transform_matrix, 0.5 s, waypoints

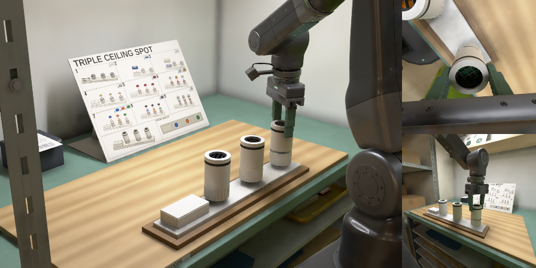R 428 -161 140, 0 -1 -100, 91 -42 0, 55. Base. Camera -293 792 574, 68 -64 -36, -68 -73 1
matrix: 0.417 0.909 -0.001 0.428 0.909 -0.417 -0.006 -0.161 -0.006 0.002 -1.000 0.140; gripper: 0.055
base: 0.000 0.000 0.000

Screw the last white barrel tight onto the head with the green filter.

matrix: 0.575 0.818 -0.002 0.428 0.818 -0.575 -0.005 -0.161 -0.005 0.001 -1.000 0.137; gripper: 0.051
